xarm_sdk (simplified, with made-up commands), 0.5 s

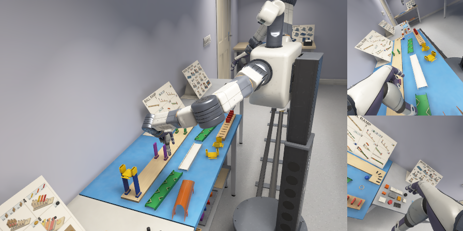R 409 -473 334, 0 0 -100, 100 0 0, 96, tips 15 -12 123, 21 106 124, 4 106 125, -13 107 122, -28 104 102. L 395 427 174, -18 -9 -98, -44 90 0, 60, tips 15 4 125, 15 -98 125, 6 -43 74, -10 -40 66, -21 -39 60. Base. Camera -291 1254 842, 56 -71 -42, -81 -58 -9
right.set_servo_cartesian([408.9, -472.8, 333.6, 179.9, 0.0, 90.0])
right.set_gripper_position(850)
right.move_thumb(14.9, -12.0, 123.1)
right.move_index(21.1, 105.6, 124.2)
right.move_middle(3.9, 106.3, 125.3)
right.move_ring(-12.6, 106.7, 121.6)
right.move_little(-28.1, 104.4, 102.2)
left.set_servo_cartesian([394.7, 427.3, 174.2, 180.0, -11.4, -154.1])
left.set_gripper_position(528)
left.move_thumb(14.7, 3.9, 124.6)
left.move_index(15.0, -98.3, 125.4)
left.move_middle(6.3, -43.1, 73.7)
left.move_ring(-9.6, -40.0, 65.7)
left.move_little(-21.1, -39.5, 59.7)
base.move(0.0, 0.0, 0.0)

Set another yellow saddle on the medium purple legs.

left.set_servo_cartesian([357.7, 326.2, 147.1, 180.0, -6.7, -187.7])
left.set_gripper_position(533)
left.move_thumb(14.7, 4.7, 124.6)
left.move_index(15.0, -98.5, 125.4)
left.move_middle(6.3, -43.4, 73.4)
left.move_ring(-9.7, -39.9, 65.6)
left.move_little(-20.9, -39.5, 59.8)
